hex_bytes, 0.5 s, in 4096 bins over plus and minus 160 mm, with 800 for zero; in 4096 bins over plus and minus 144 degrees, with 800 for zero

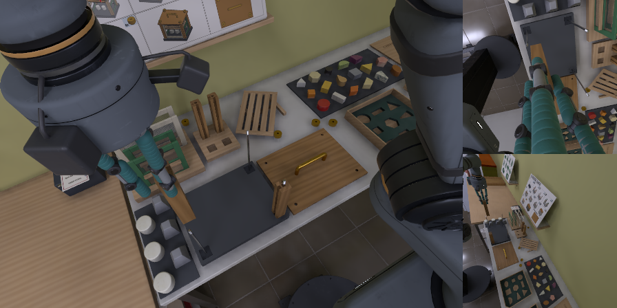R -130 299 163, 0 100 0, -84 0 53, 29. Base. Camera 670, -7 82 56, 100 9 0

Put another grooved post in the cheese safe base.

8CE74486F800800800FFF800800800
